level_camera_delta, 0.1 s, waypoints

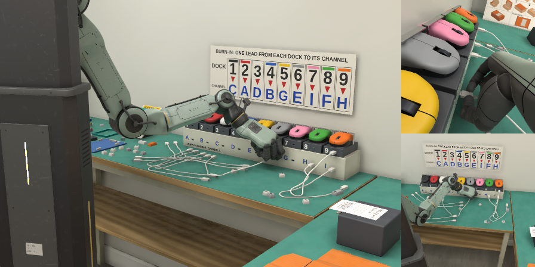R 243 524 1729, 30 91 28, 71 -2 -71, 0, tips 21 43 128, 24 70 131, 8 54 75, -14 51 68. Base. Camera 552, 0 24 97, 100 0 0

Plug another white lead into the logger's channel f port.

R502500506501500500499t506520489i504480487m500500500r500500499 B500500500
